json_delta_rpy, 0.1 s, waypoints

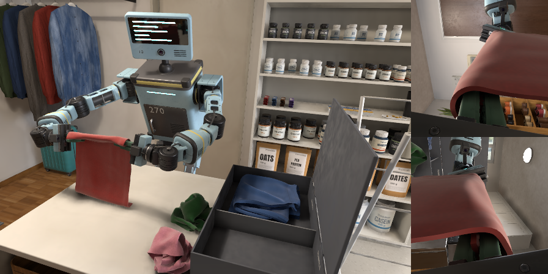R 650 -104 1073, 1 99 13, -26 -12 96, 3. L 655 75 1084, 1 -99 14, 24 -13 -96, 3. Base. Camera 1453 667 1467, -90 -28 -35, -31 95 4

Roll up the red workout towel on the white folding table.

{"right": {"position": {"x": -8.2, "y": 0.3, "z": -23.1}, "rotation": {"roll": 0.6, "pitch": 12.3, "yaw": 1.5}, "grip": 0.01}, "left": {"position": {"x": -7.1, "y": -0.3, "z": -23.7}, "rotation": {"roll": -0.7, "pitch": 12.1, "yaw": -2.0}, "grip": 0.01}, "base": {"forward": 0.1, "left": -0.1, "turn_left": 0.0}}
